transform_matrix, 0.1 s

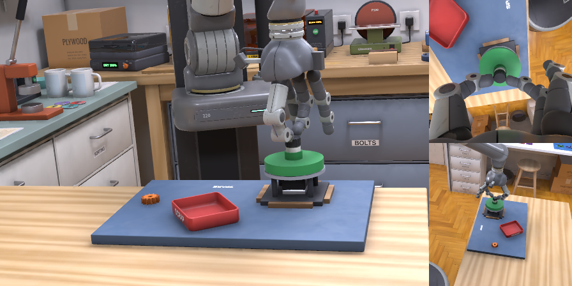R 612 95 130, 0 0 -100, -82 57 0, 22, tips 0 -25 158, 30 95 176, 0 20 161, -30 95 176. Camera 1838 -117 445, -97 6 -25, 8 99 -8
matrix: -0.571 -0.821 -0.002 0.612 -0.821 0.571 0.002 0.095 0.000 0.003 -1.000 0.130; gripper: 0.022; thumb: 0.000 -0.025 0.158; index: 0.030 0.095 0.176; middle: 0.000 0.020 0.161; ring: -0.030 0.095 0.176

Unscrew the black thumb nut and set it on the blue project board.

matrix: -0.864 -0.503 -0.001 0.613 -0.503 0.864 0.002 0.095 0.000 0.003 -1.000 0.130; gripper: 0.026; thumb: 0.000 -0.026 0.158; index: 0.030 0.111 0.167; middle: 0.000 0.022 0.161; ring: -0.030 0.111 0.167
